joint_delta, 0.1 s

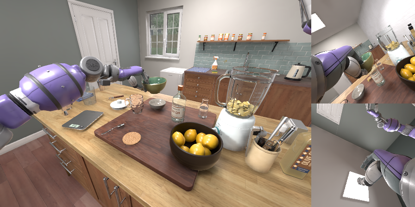R joints 45 69 11 126 13 18 -75, 392 -246 590, 18 16 97, 32 92 -21, 35, tips 15 22 124, 21 71 125, 4 72 125, -12 72 122. L joints 109 38 -71 72 118 -39 -35, 666 61 308, 34 -49 -80, -46 66 -60, 0, tips 16 -37 124, 22 -52 126, 4 -50 125, -12 -57 121. Torso joints 469. Head 2 26. Camera 160 3 478, 90 3 -44, 4 -100 0

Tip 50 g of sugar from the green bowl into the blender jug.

R546433465530515419495501t500500500i500500500m500500500r500500500 L506492491512482523527500t504464481i497522489m500509494r500502499 E500500
